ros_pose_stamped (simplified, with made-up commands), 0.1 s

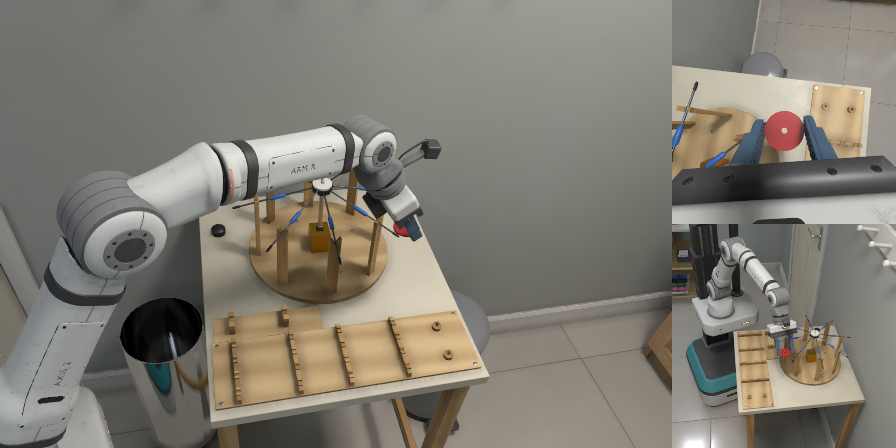R 743 61 205, 47 -4 -88, -10 -100 -1, 45. Camera 235 -482 880, 40 61 -69, 87 -50 6
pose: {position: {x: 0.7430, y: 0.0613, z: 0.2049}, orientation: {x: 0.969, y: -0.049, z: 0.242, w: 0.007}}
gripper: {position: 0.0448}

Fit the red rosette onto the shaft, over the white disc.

pose: {position: {x: 0.7253, y: 0.1125, z: 0.2167}, orientation: {x: 0.971, y: -0.012, z: 0.238, w: -0.003}}
gripper: {position: 0.0388}
